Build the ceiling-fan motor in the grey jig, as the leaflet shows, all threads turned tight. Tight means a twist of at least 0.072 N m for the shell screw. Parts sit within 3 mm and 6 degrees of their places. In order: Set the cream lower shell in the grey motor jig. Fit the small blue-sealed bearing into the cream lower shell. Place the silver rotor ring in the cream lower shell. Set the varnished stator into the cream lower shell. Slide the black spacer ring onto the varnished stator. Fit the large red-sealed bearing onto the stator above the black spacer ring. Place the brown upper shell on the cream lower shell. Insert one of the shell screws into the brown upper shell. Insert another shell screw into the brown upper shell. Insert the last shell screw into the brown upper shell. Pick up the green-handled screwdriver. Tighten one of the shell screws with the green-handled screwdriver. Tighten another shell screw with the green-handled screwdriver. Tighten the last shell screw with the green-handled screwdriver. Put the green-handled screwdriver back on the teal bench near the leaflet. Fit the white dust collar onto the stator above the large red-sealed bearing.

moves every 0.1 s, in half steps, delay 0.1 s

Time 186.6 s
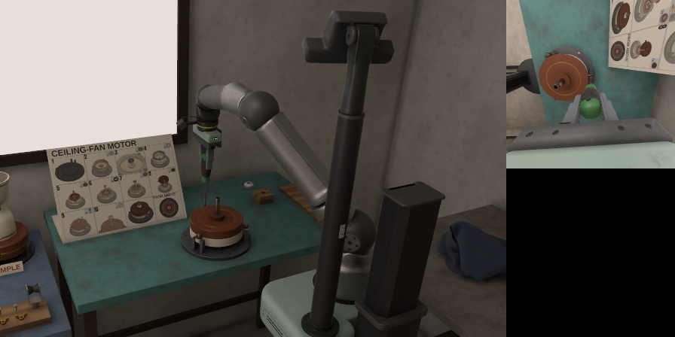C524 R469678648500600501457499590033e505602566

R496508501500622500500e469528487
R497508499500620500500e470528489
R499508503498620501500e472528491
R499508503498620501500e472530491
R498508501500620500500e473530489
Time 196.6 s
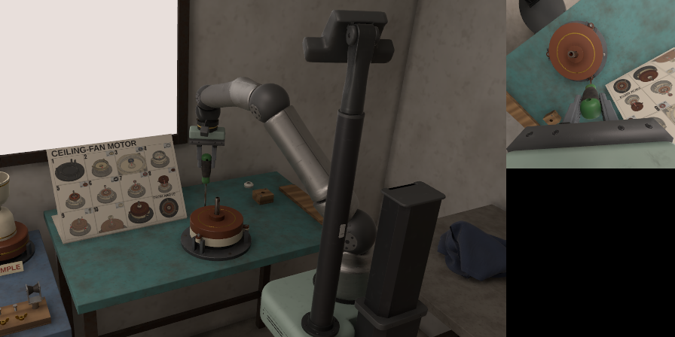C524 R469678648500600500400500503032e511598571

R498508497500620500500e469520480
R496508498500620500500e469520483
R498508501498620501500e469522487
R498508501498620501500e469526487
R497508499500620500500e469526487
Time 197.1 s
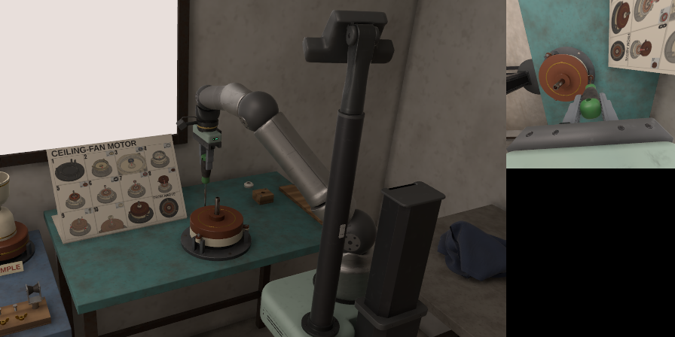C524 R469678648500600501458499591032e504602566

R496508501499620498500e469528487
R498508501498622501500e470528492
R499508503498622501500e472530491
R498508501500620500500e472530491
R498506501500620500500e473530489
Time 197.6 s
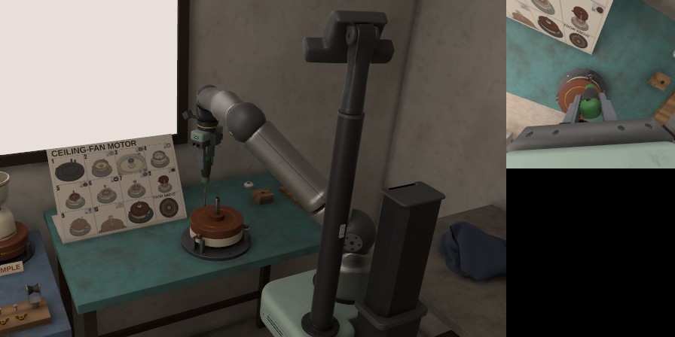C524 R469678649499600500563500577032e497609563

R498506501500620500500
R498506501500620500500
R500506500500620500500e474532491
R502506499501622502500
R500506500500622500500e478534493
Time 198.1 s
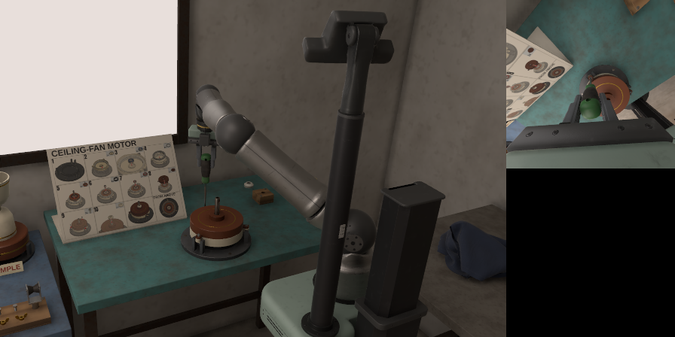C524 R469678649500600500597500477032e491617561

R500506500500620500500
R500506500500620500500e479532495
R500506500500620500500
R502506499500612500500e483530493
R498506497502570499500
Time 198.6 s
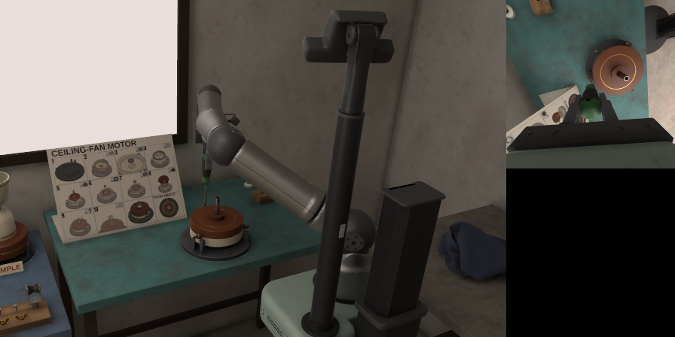C524 R469678649500600500521500402032e486624560

R499506498502526499500
hold
hold
R500498500500494500500
R501492502500480500500
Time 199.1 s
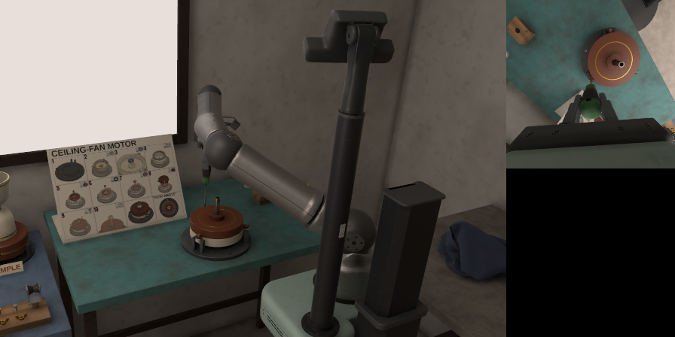C524 R469678649499600500490500400032e485626559

R497490499502442499500
R497494499502404499500e511480502
R498498501500386500500
R498498501500384500500e516474509
R498498501500384500500
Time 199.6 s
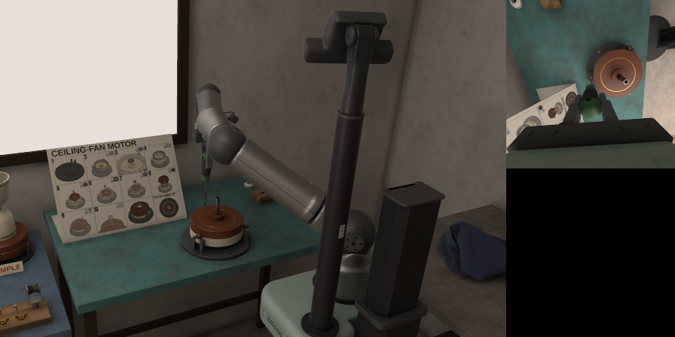C524 R469677649500600500553500415032e488621560

R497500499500384500500
R498500501500384500500e518476505
R497498499500384500500
R495500496501384497500
R501498497502384499500e521474505
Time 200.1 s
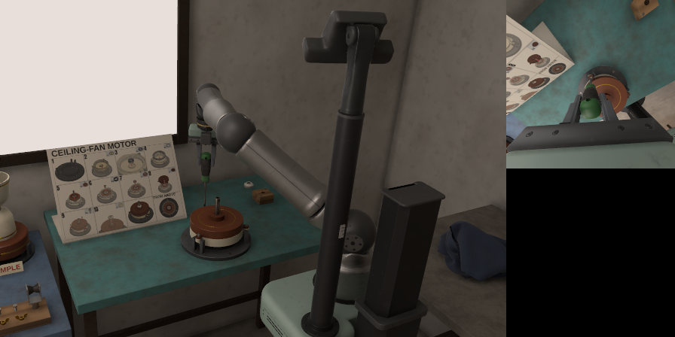C524 R468677649500600500600500509032e493614562

R499500498500384500500
R501500497500384500500e521476510
R502498499500384500500
R501500497500384500500
R502500499500384500500e524478513
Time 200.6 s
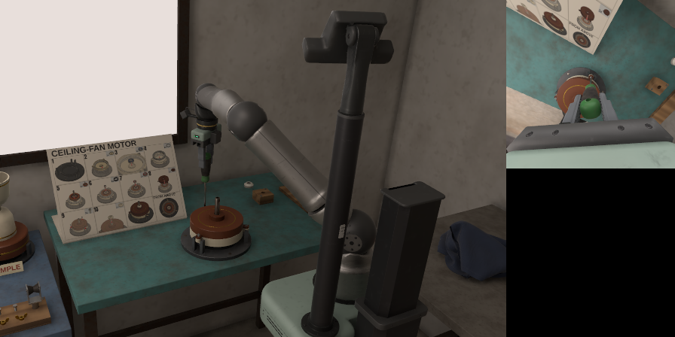C524 R468677648500600500537500593032e499607564

R502500499500384500500
R500500500500384500500
R503498501500384500500e524482513
R501498497502384499500
R501500497502384499500
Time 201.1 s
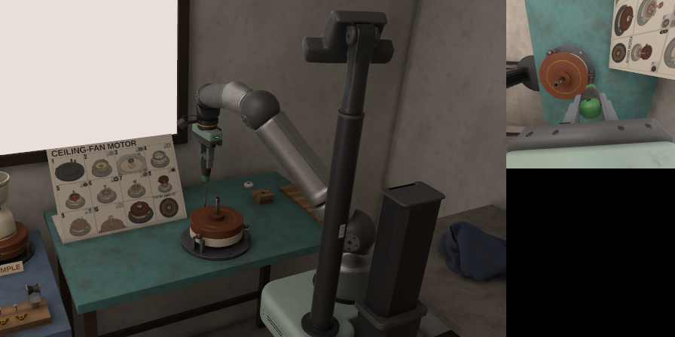C524 R469677648500600500434500575032e506601567

R503498501500382500500e526486516
R503500505498392501500
R500508500500432500500
R500514500
R499512498
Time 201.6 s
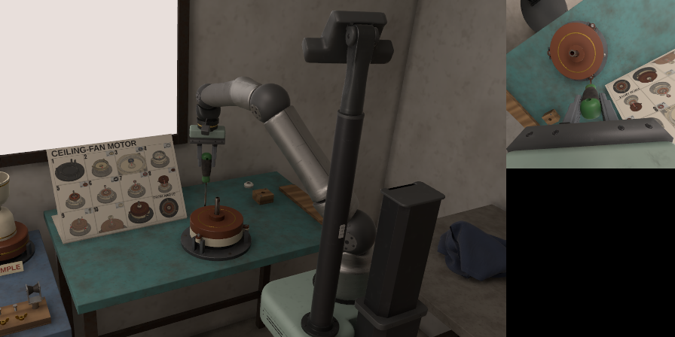C524 R469678648500600500401500489032e512598571

hold
hold
R499508498500550500500e484508491
R498508497500600500500e473514482
R498508497500618500500e470516482
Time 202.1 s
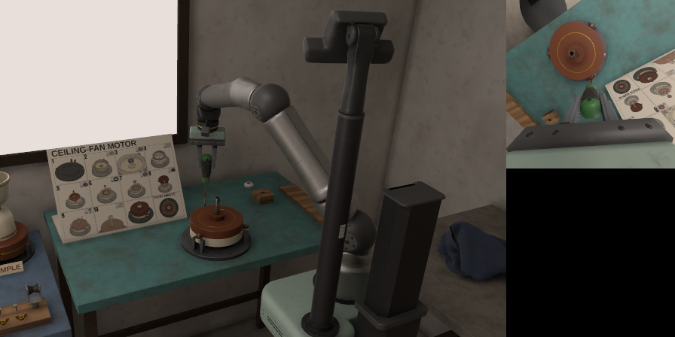C524 R469678648500600500400500502032e511598571

R498508501498620501500e470520484
R497508499498620501500e469522487
R494508499499620498500e470524484
R496508498500622500500e468524486
R498508501498622501500e469526487
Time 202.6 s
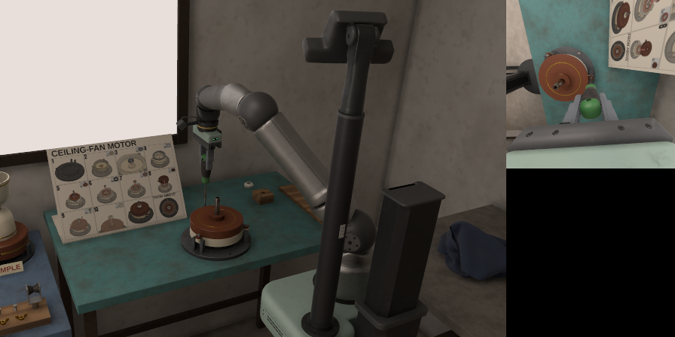C524 R469678648500600501457499590032e504603566

R498508501498620501500e470528489
R496508501500620500500e470528489
R497508499500620500500e470530489
R497506502500620500500e472530491
R499506503498620501500
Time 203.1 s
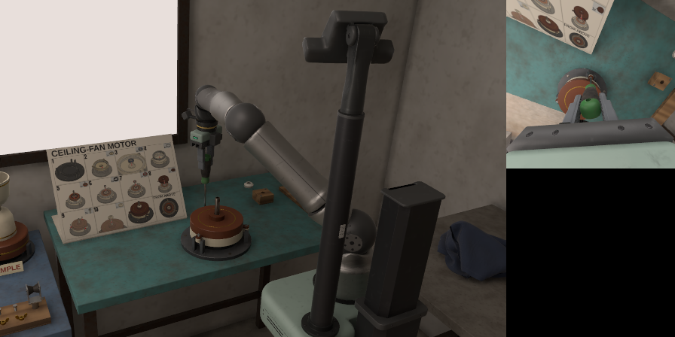C524 R468678648500600501563500578032e497609563

R497506502500622500500e475530493
R500506500501622502500
R502506499501620502500e475532488
R502506499501622502500
R500506500500618500500
